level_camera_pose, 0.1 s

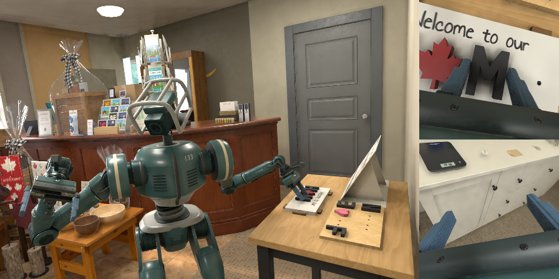R -456 275 709, 26 44 -86, -80 -40 -45, 110. L 423 534 1327, 47 82 -32, -55 0 -83, 56. Base. Camera 570, -1 16 99, 100 9 0
R386569427526544414420460455110 L606634582547582468445500417056 B500500500

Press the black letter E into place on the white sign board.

L606634582547582468444500417067
